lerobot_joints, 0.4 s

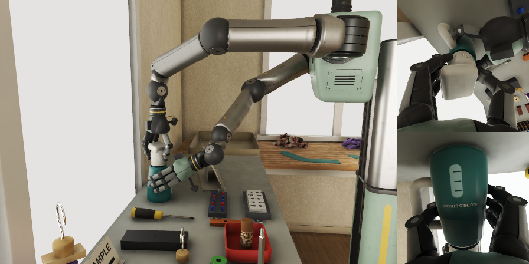R joints 64 -19 -124 47 -12 -55 39, 665 200 71, 88 14 -45, -15 99 0, 72, tips 0 -47 145, 23 46 146, 0 42 147, -23 35 146. L joints 93 19 -114 60 -71 14 106, 656 198 167, 0 0 -100, -89 45 0, 51, tips 0 33 144, 23 -27 146, 0 -36 146, -23 -28 146. Torso joints 886. Base. Camera 224 1163 436, 28 -95 -17, -96 -28 0
{"right_j1.pos": 63.8, "right_j2.pos": -18.8, "right_j3.pos": -123.6, "right_j4.pos": 47.3, "right_j5.pos": -11.9, "right_j6.pos": -55.5, "right_j7.pos": 39.4, "right_grip.pos": 57, "right_thumb_x.pos": 0.0, "right_thumb_y.pos": -47.3, "right_thumb_z.pos": 144.6, "right_index_x.pos": 23.0, "right_index_y.pos": 45.8, "right_index_z.pos": 145.9, "right_middle_x.pos": 0.0, "right_middle_y.pos": 42.4, "right_middle_z.pos": 146.6, "right_ring_x.pos": -23.0, "right_ring_y.pos": 34.9, "right_ring_z.pos": 146.3, "left_j1.pos": 93.3, "left_j2.pos": 19.4, "left_j3.pos": -114.0, "left_j4.pos": 60.1, "left_j5.pos": -71.3, "left_j6.pos": 13.9, "left_j7.pos": 105.7, "left_grip.pos": 41, "left_thumb_x.pos": 0.0, "left_thumb_y.pos": 32.6, "left_thumb_z.pos": 144.4, "left_index_x.pos": 23.0, "left_index_y.pos": -26.8, "left_index_z.pos": 146.3, "left_middle_x.pos": 0.0, "left_middle_y.pos": -36.5, "left_middle_z.pos": 146.3, "left_ring_x.pos": -23.0, "left_ring_y.pos": -27.6, "left_ring_z.pos": 146.3, "t1.pos": 886.1, "forward.pos": 0.0, "left.pos": 0.0, "turn_left.pos": 0.0}

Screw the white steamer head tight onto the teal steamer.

{"right_j1.pos": 63.6, "right_j2.pos": -19.1, "right_j3.pos": -123.9, "right_j4.pos": 46.7, "right_j5.pos": -11.9, "right_j6.pos": -55.4, "right_j7.pos": 39.2, "right_grip.pos": 46, "right_thumb_x.pos": 0.0, "right_thumb_y.pos": -7.3, "right_thumb_z.pos": 135.6, "right_index_x.pos": 23.0, "right_index_y.pos": 18.9, "right_index_z.pos": 141.9, "right_middle_x.pos": 0.0, "right_middle_y.pos": 16.6, "right_middle_z.pos": 141.7, "right_ring_x.pos": -23.0, "right_ring_y.pos": 18.8, "right_ring_z.pos": 143.4, "left_j1.pos": 98.3, "left_j2.pos": 17.3, "left_j3.pos": -126.1, "left_j4.pos": 63.3, "left_j5.pos": -62.8, "left_j6.pos": 21.4, "left_j7.pos": 60.9, "left_grip.pos": 29, "left_thumb_x.pos": 0.0, "left_thumb_y.pos": -4.8, "left_thumb_z.pos": 127.7, "left_index_x.pos": 23.0, "left_index_y.pos": -3.5, "left_index_z.pos": 138.3, "left_middle_x.pos": 0.0, "left_middle_y.pos": -13.9, "left_middle_z.pos": 141.3, "left_ring_x.pos": -23.0, "left_ring_y.pos": -2.8, "left_ring_z.pos": 138.3, "t1.pos": 886.9, "forward.pos": 0.1, "left.pos": 0.0, "turn_left.pos": 0.0}
